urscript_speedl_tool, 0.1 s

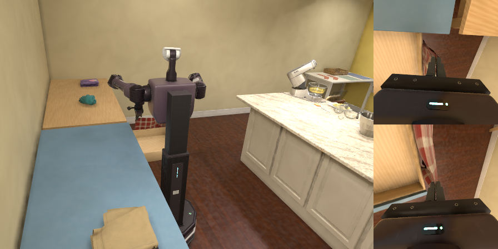R -166 975 2231, -16 91 39, -34 -42 84, 2. L -372 975 2146, -17 91 38, -34 -42 84, 2. Base. Camera 1846, 3 42 91, 100 -8 0

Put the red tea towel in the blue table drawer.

speedl(in_tool([0.001, -0.126, 0.010, -0.04, -0.02, -0.01]), a=5) # right
rq_move(255) # right
speedl(in_tool([-0.004, -0.124, 0.010, -0.03, 0.04, 0.03]), a=5) # left
rq_move(255) # left
set_base([0.000, 0.000, 0.00])
